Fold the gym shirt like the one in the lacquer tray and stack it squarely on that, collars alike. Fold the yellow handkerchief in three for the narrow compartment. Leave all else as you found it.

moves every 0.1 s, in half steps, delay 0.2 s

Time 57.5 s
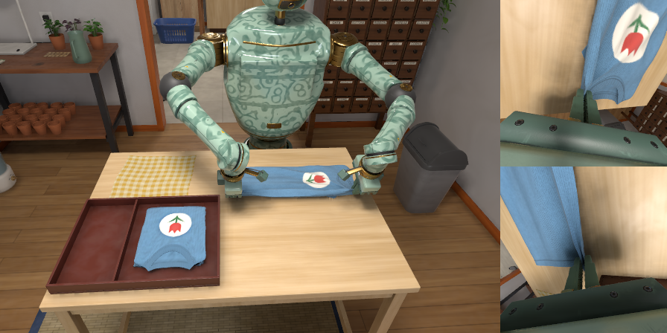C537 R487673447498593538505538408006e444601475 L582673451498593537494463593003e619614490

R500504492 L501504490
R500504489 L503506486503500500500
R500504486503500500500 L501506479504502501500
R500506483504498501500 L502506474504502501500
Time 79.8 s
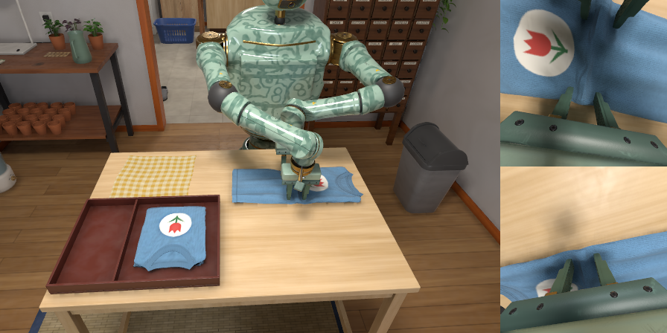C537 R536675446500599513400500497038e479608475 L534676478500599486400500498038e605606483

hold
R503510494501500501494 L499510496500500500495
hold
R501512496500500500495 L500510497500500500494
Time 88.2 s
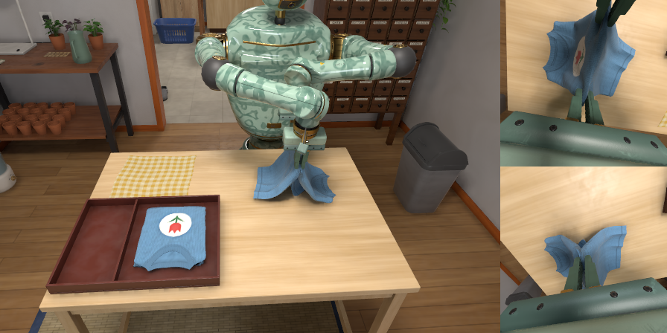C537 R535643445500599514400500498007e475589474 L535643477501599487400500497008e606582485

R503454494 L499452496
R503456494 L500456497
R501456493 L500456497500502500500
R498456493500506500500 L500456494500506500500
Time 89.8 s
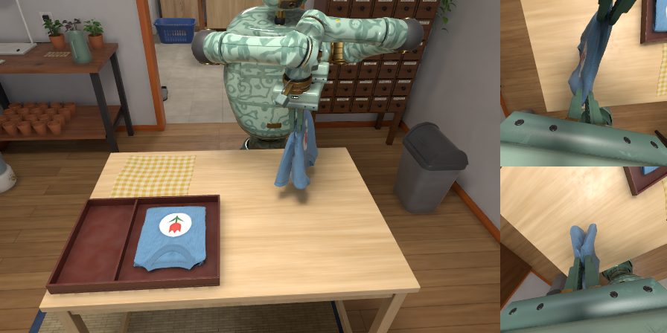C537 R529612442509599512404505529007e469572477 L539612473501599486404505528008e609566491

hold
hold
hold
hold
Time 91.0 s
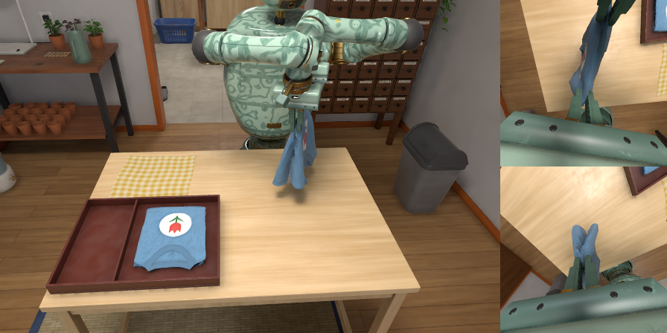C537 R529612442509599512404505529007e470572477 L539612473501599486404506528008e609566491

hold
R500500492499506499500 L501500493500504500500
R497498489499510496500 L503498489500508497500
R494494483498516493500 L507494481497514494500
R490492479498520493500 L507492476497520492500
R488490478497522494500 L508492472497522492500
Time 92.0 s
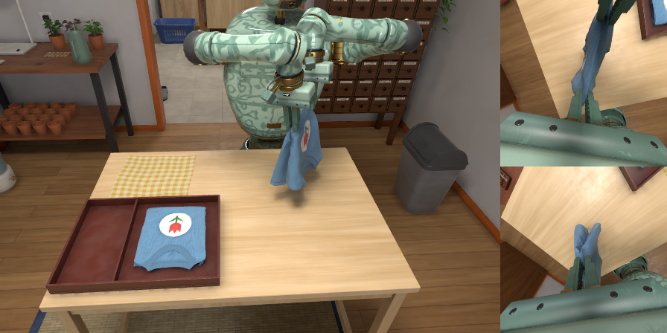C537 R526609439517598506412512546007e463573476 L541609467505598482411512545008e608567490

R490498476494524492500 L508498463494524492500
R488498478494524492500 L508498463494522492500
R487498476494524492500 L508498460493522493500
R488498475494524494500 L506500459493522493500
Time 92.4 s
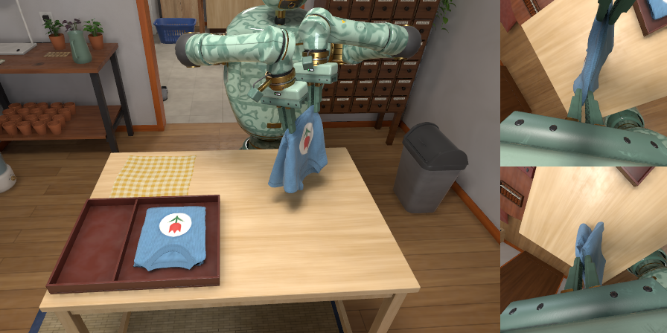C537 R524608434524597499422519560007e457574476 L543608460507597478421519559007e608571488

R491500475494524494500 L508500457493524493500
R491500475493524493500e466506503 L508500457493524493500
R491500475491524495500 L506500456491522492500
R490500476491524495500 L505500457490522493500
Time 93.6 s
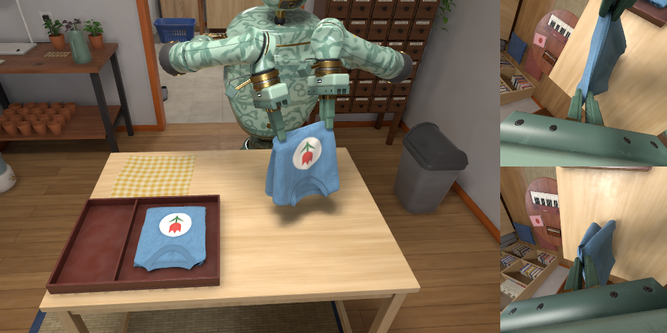C537 R517606421529590468466541585006e446580476 L546606434504590458461540583007e604587483

R498502468489522497500 L503502442489522497500
R498502465489522497500 L503502439489520497500
R499502460489520497500 L503502439489520497500
R501502459490520499500 L503502436487520499500
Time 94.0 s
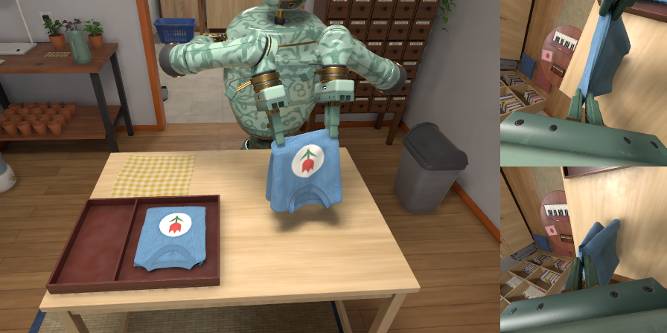C537 R516606416525586456482549586006e446581476 L547606424498587450476548584007e602595482

R502502460490518499500 L503502439487518499500
R501502467492514500500 L502502449490512499500
R500502475494510500500 L499502463494508500500
R501502484 L498500479
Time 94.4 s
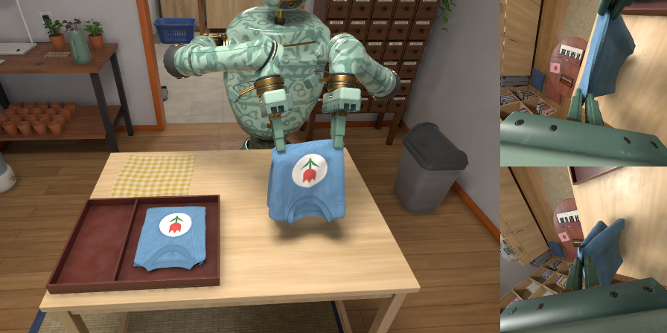C537 R516606408519582447495555583006e450582475 L548606412492583444488555583007e598599481

L500500489497502500500
hold
hold
hold
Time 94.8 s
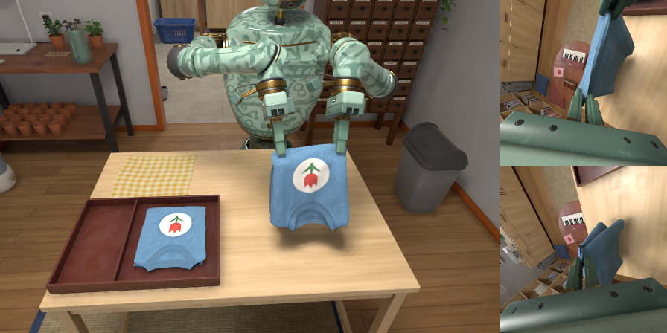C537 R516606405516581444499557582006e452582475 L548606408490581442491557582007e597599481

hold
hold
hold
hold
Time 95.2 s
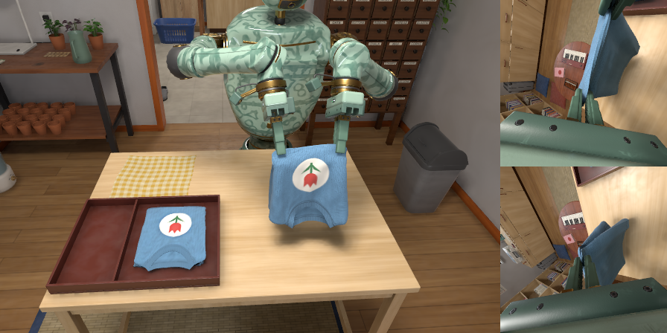C537 R516606406516581444499557582006e452582475 L548606407490581442491557582007e597599481

hold
hold
hold
B500498500
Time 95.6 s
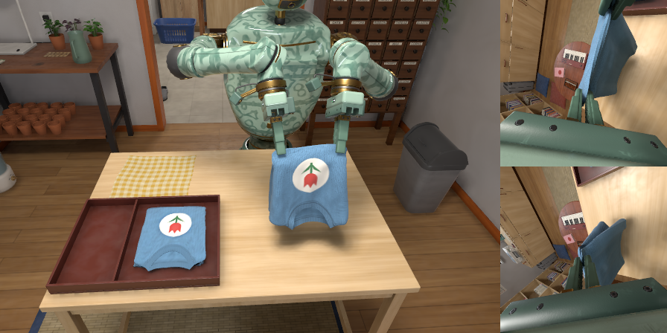C537 R516606406516581444499557582006e452582475 L548606408490581442491557582007e597599481

B501492500
B503482500
B504471500
B505461499
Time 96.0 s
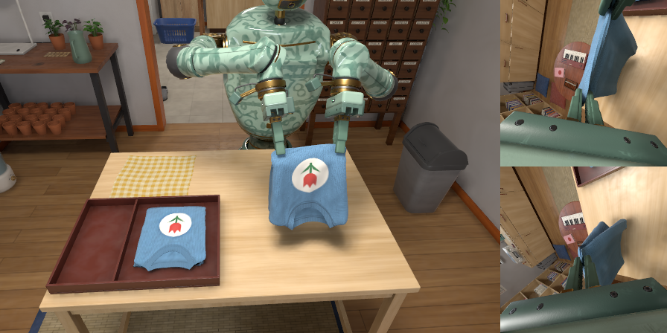C537 R515606406516581444499557582006e450582475 L547606407490581442491557582007e596599481

B507452499
B508445500
B509439500
B509435499
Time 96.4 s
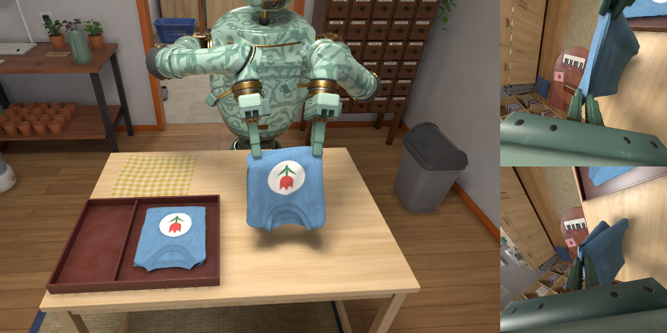C537 R499606402516581444499557582006e435582472 L531606404490581442491557582007e580599478

B510431499
B510431499
B509433499
B509437499
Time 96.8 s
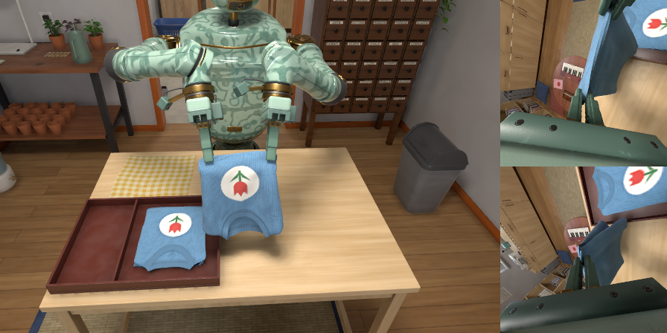C537 R472606397516581444499557582006e408582466 L504606399490581442492557582007e553599472

B508441500
B508447500
R501502496500502500500 B506456499
B505464499
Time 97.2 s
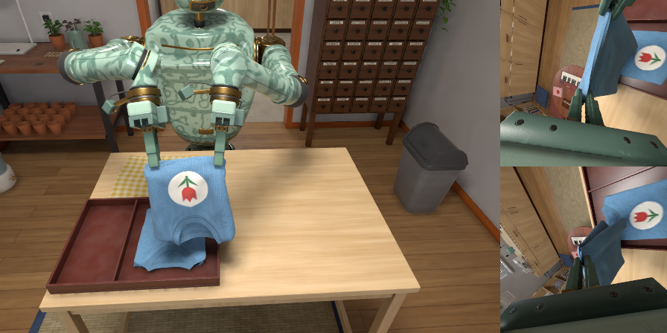C537 R445606391516581444499557582006e381582461 L476606393490581442492557582007e526599467

B503475500
B502486500
hold
hold
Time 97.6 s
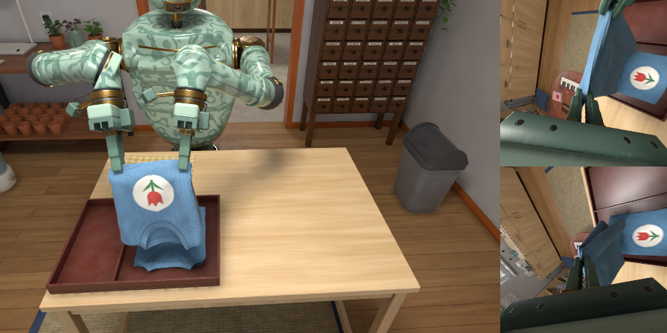C537 R428606388516581444500557582006e365582458 L460606390490581442492557582007e510599464

hold
hold
hold
hold
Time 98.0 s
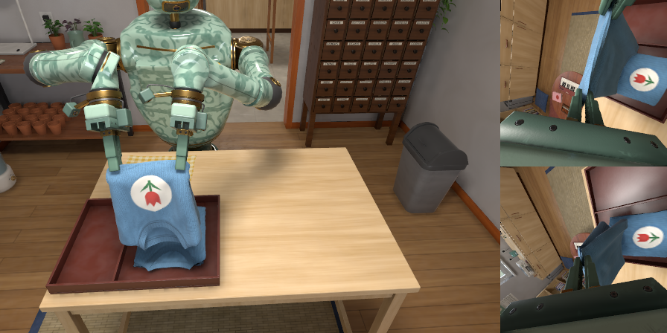C537 R428606388516581444500557582006e364582458 L460606390490581442492557582007e509599463

hold
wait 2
R501504496
hold
hold
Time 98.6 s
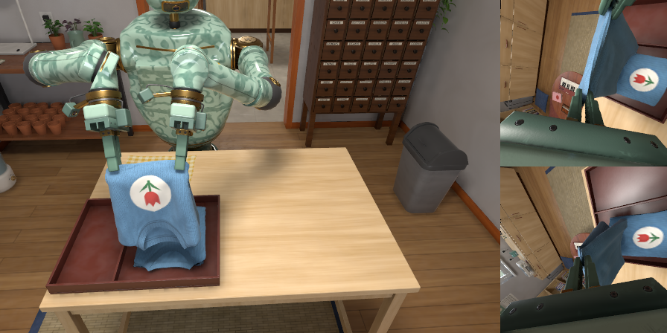C537 R428606388516581443500557582006e364582458 L459606390490581442492557582007e509599463

hold
hold
hold
hold
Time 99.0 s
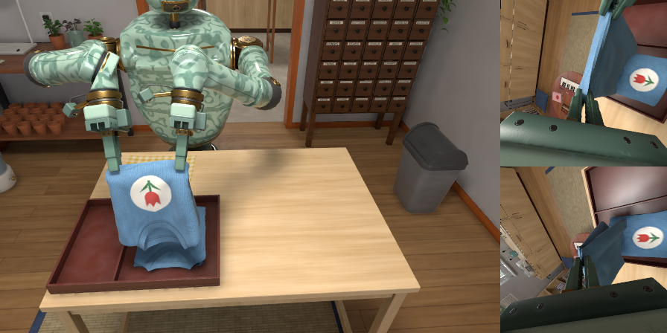C537 R428606388516581443500557582006e364582458 L459606390490581442492557582007e509599463

hold
R503504489 L501506487499500499500
R504506482497500500500 L505508480497500500500
R507512473494500500500 L508512472494498500500
R508516466492500500500 L509516464493498499500
R509520462492500500500 L508520463493498499500
R508520463493500499500 L509522464492500500500
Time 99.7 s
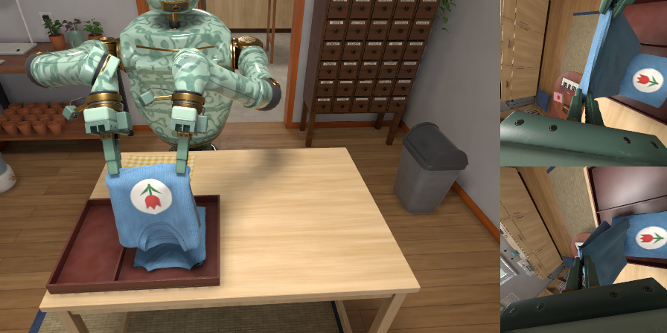C537 R428607386516580442500559581006e365583458 L460607387490580440491559580007e509600463

R508522469493500499500 L508524469492500500500
R507526473492500500500 L507526473493498499500
R504530476492500500500 L502528477493498499500
R501532479493500499500 L501532479493500499500
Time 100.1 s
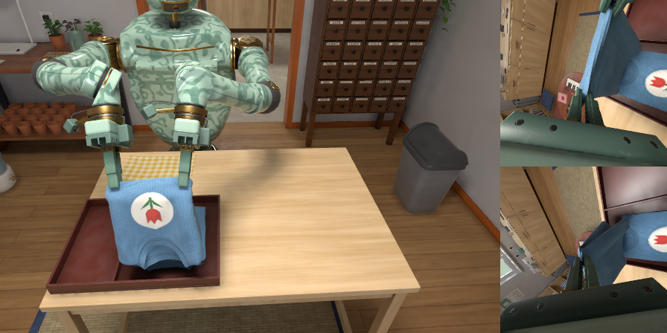C537 R430611379516577438500563578006e368587457 L462611381491576436491563577007e509603463

R501538482493500499500 L501540482493500499500
R501540484494500500500 L501542484494500500500
R501538487494502500500 L501540487494500500500
R503530491 L501530490
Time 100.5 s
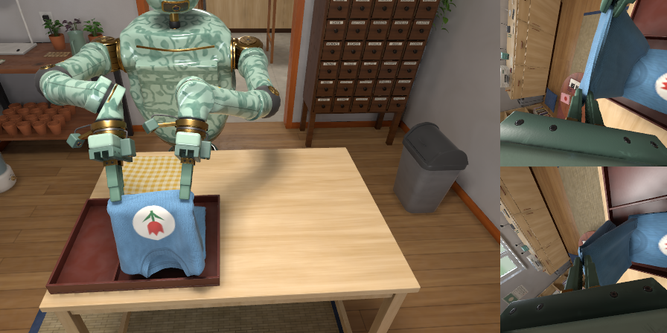C537 R430617376517573434500567574006e368592456 L462617378492573432491567574007e509607464

R501520501 L500520500
R499512513 L499510510
R498506523 L498506523
R496506533 L496506533
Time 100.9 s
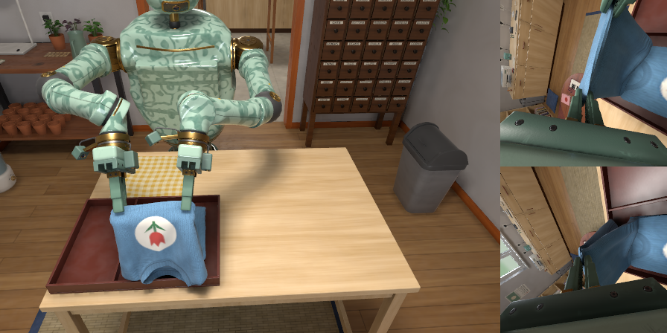C537 R430623375516571432501569572006e367596456 L463623377492571430491569572007e510611465

R499506538 L498506537
R498506540 L499508538500500500500
R499508535 L496510535
R499510533 L498510531
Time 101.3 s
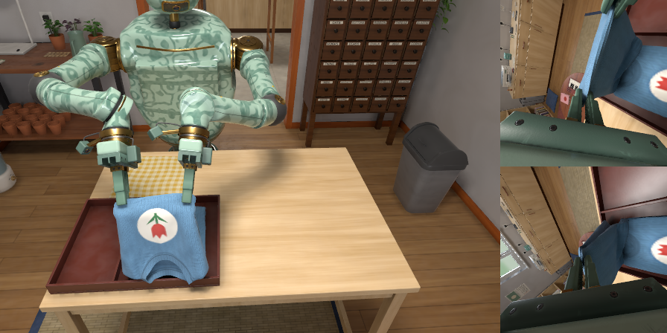C537 R430624383516571431501569572006e362596457 L462624385492571430491569572007e515614466

R499512530 L498512531
R499512530 L499514530
R499514530 L498514528
R498514526 L499514524
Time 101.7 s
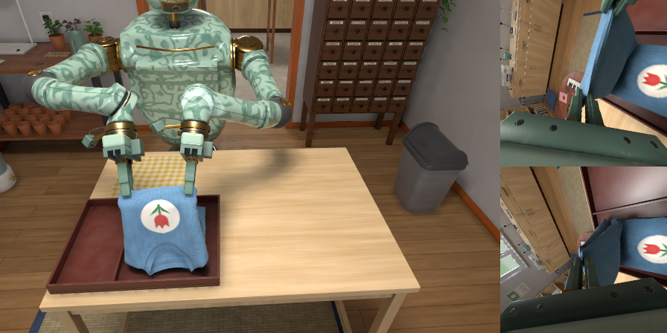C537 R430625391516571431501569572006e357596458 L462625393492571430491569572007e519617468

R499512518 L498512517
R500508511 L499510510
R501506504 L500508503
hold
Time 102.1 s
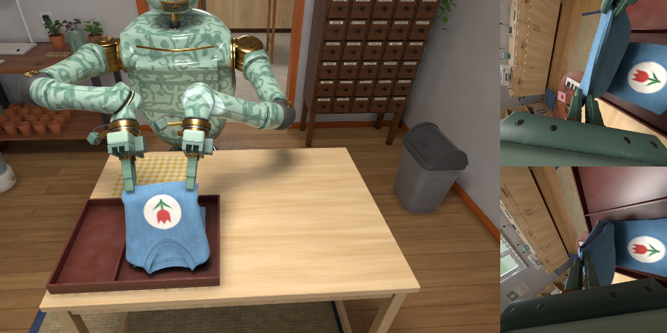C537 R429627397516571431501569572006e354597459 L461627399492571430491569572007e522620470

hold
R500502497
hold
L500504497
R500506500 L499506501
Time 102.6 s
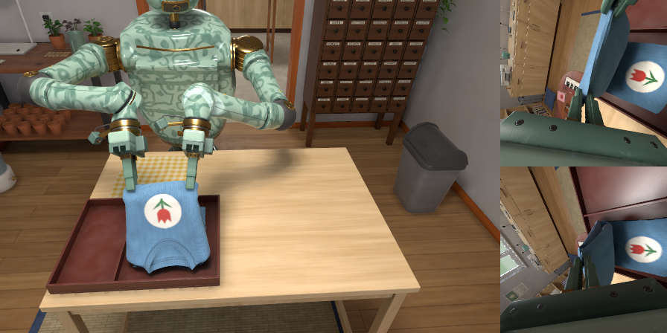C537 R429628398516571432501569572006e354597459 L461628400492571430491569572007e522620470

R500508506 L500508506
R500512514500498500500 L499512513
R499516518 L499518518
R499520521e479488507 L498520520
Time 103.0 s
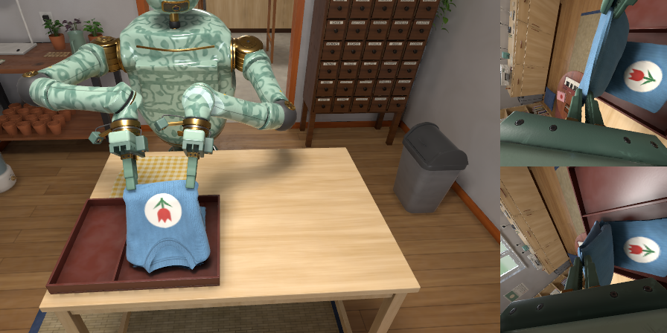C537 R429628399516571432501569572006e353597459 L461628401492571430491569572007e523620471

R499520521 L498520520
R499522521 L499522521
R499522521501500499500 L500522520
R499522521 L499524518
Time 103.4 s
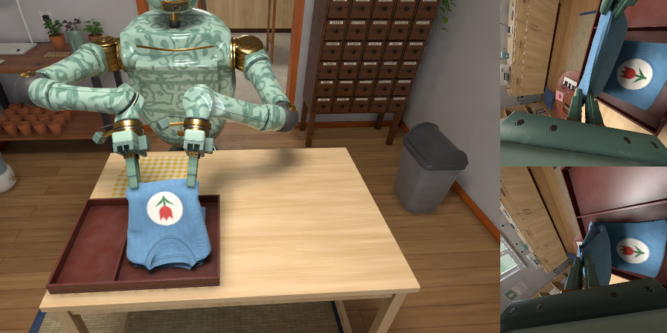C537 R429632404517571431500570572006e351597460 L461632407492571430491569572007e525623472

R498524520 L498524517
R499524518 L499524518
R500524520 L499526518
R500524520501500501500 L500528517
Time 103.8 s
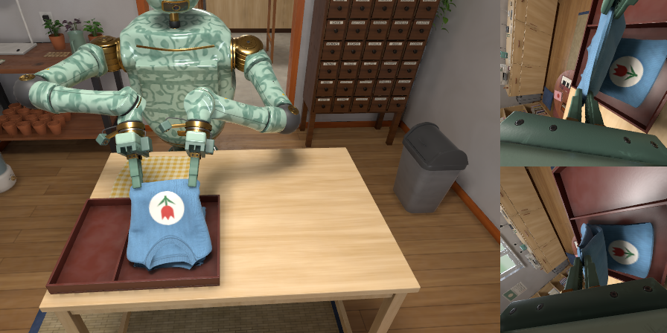C537 R428636409517571432501569572006e349600461 L461636411492571430490569572007e526625474

R499526518503500500500 L500526517
R500528517503500500500 L499528518503500500500
R500528517503500500500e493486502 L499530516
R499528516504500501500e494478500 L500530514503500500500
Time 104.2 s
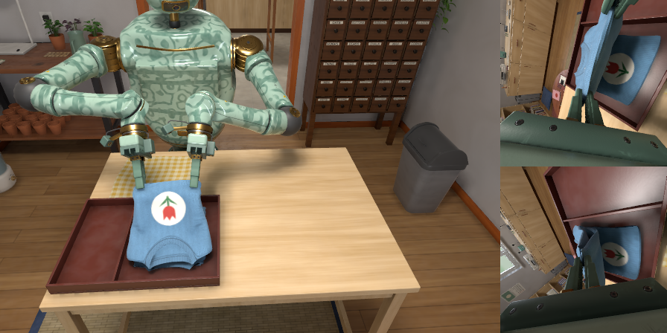C537 R428641414517572432501569573006e348602461 L461641416492571430490569572007e528628477

R499528516e494478500 L500530514503502500500
R499528516503500500500e494482500 L500528514503502500500
R500528514503500500500e497484500 L500530514503500500500
R500530514506500500500e497486500 L499532513504500499500
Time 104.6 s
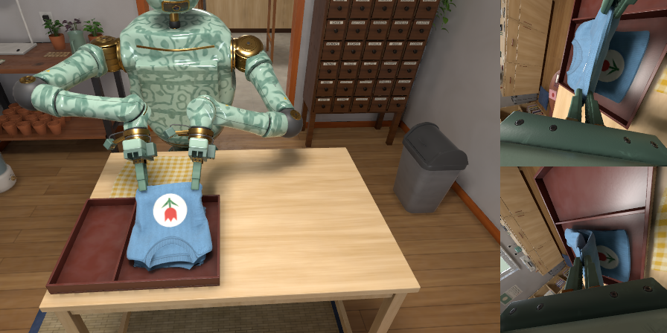C537 R428646418517573434500567574006e348601461 L460646420491573432491567573007e529631479

R500530514506500500500e497488500 L499532513506500500500
R500530511504500501500e497492500 L500532511506500500500
R500532511504498501500e499496501 L500534511506500500500
R500532511507500501500 L500534511506500500500
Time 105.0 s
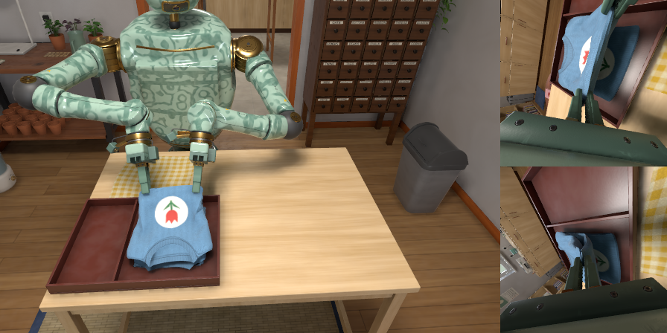C537 R428652422517575436500565576006e348601461 L460652424491575434491565575007e530634480

R500532511508500500500 L502534510506500500500
R500534511508500500500 L500534508508502500500
R500534508507500501500 L500534508508502500500
R500532508507500501500 L500534508508500500500
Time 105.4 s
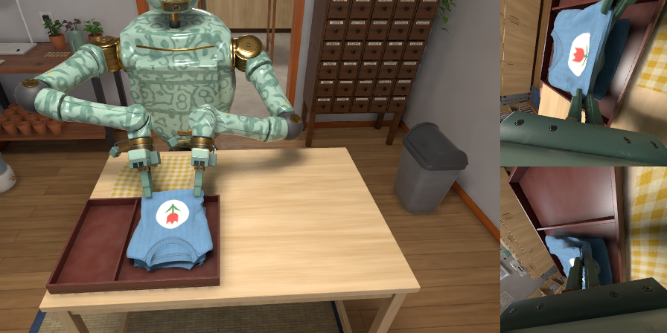C537 R428658425517578440500561579006e348603461 L460658427491577437491562578007e531636483

R502530507508498500500 L502532507508500500500
R500524503507498501500 L500526503
R499518501504500501500 L500518500506500500500
R500510500503500500500
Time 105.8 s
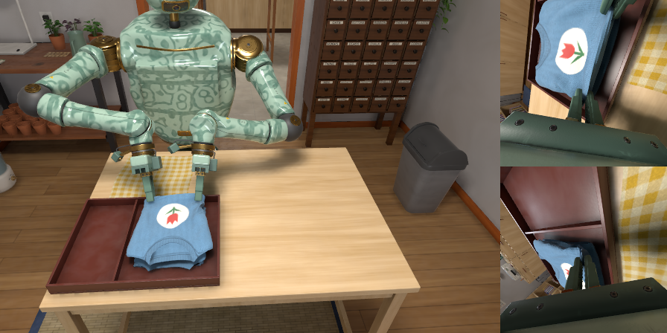C537 R428664427517581444499557582006e348607462 L460664429490581442491557582007e531638484

L500506497
hold
hold
R504510496504502501500 L504510496503502500500
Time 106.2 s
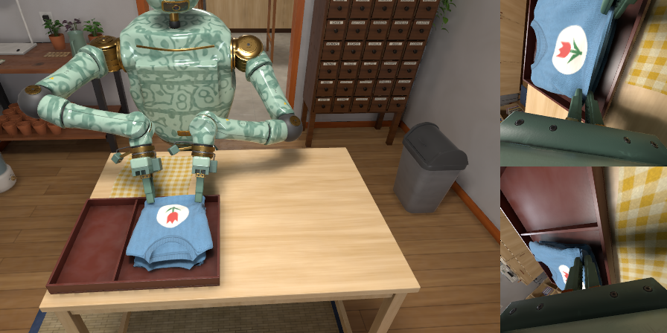C537 R428665427517582445499556583006e348608462 L460665429491582444491556582007e531639484

R508514494507502501514 L508514494507502501512
R507512496509500503500 L507512496510500501500
R501506499511498503529 L501506499510500501522
R499496507517498502500 L499496507516502501500
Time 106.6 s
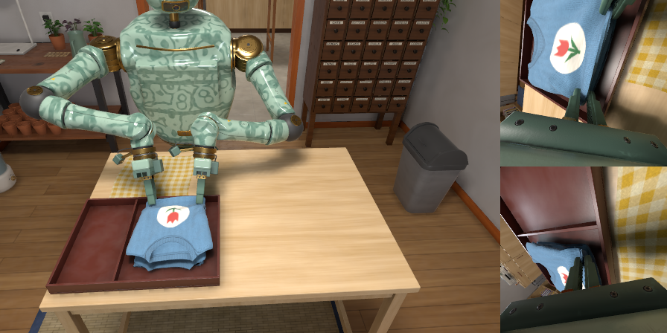C537 R429666427516584448499553585006e350608461 L461666429490584446491553584019e532638485

R497488514524500501532e494468497 L500488514524502501503
R496480513526500502500 L502480516527502501500
R495476509524498501500 L503476508524502501500
R494472503521498501500 L506474503520502502500
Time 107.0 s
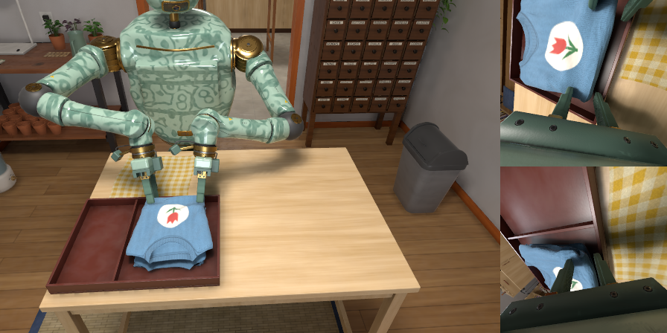C537 R428664429516590459498541591038e350606461 L461664431489590458492542591038e531636482

R492474500520498500500 L508476500517500502500
R489474497516498498500 L514474500517500502500
R486474497513498498500 L516474498514502503500
R486474495510500498500 L516474498510502504500
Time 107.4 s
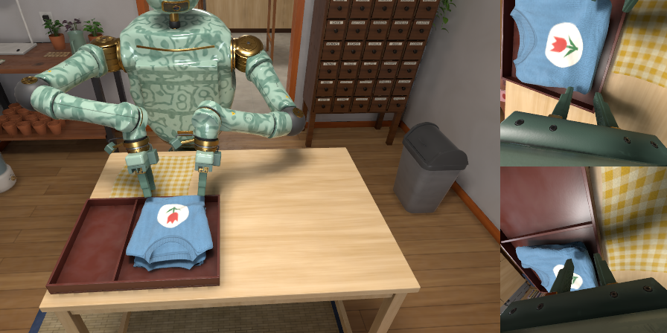C537 R427658431516595474496527596038e349601461 L463658433487595471492528596038e531630479

R484476496508500497500 L516476498507500504500
R487482496 L514482497504500504500
R490488496 L510490496
R496496496 L504496496
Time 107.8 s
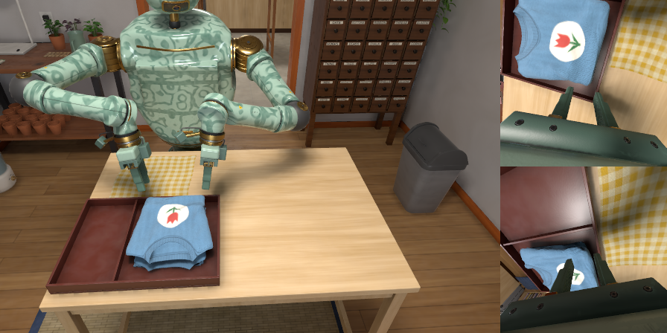C537 R423652431518596480496521598038e346599462 L466652433485596478492521597038e534624478

L501500496
hold
hold
R497502489503500500500 L505504489
R495502479503500500496 L509504479503500500496
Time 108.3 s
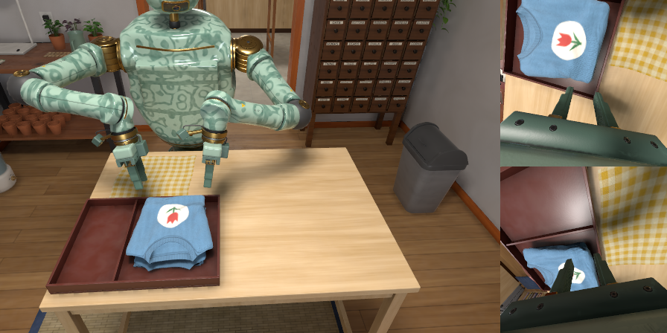C537 R422651431518596480496521598038e345598462 L467651433484596478492521597038e535623478

R491504466503500500500 L515504467
R489506456503500500497 L518504459504500499497
R488506449504500501500 L520506453504500499500
R489506448 L520506450504500499500
